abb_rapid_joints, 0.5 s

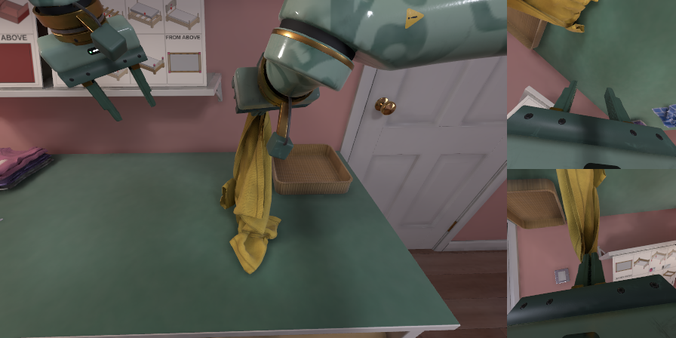R joints 142 22 -106 109 -131 73 -117, 572 -8 344, 79 22 -57, -27 96 0, 3. L joints 134 41 -91 92 138 -116 125, 560 215 354, 37 -3 -93, -52 82 -24, 51. Torso joints 248. Base. Head 0 36. Camera 193 0 479, 81 0 -58, 0 -100 0
T_ROB_R: MoveAbsJ [142.2,21.8,-105.9,109.0,-130.6,73.1,-117.3], vmax, fine, tool0;
T_ROB_R: g_MoveTo 2.5;
T_ROB_L: MoveAbsJ [134.2,41.2,-91.0,92.1,137.8,-115.8,124.8], vmax, fine, tool0;
T_ROB_L: g_MoveTo 51.2;
Set_torso [248.3];
Set_base [0.0,0.0,0.0];
Set_head [-0.1,35.6];

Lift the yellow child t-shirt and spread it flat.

T_ROB_R: MoveAbsJ [144.8,27.1,-104.0,108.2,-125.9,70.8,-125.1], vmax, fine, tool0;
T_ROB_R: g_MoveTo 1.4;
T_ROB_L: MoveAbsJ [129.9,48.9,-86.0,102.1,135.7,-115.6,109.3], vmax, fine, tool0;
Set_head [-0.1,35.7];
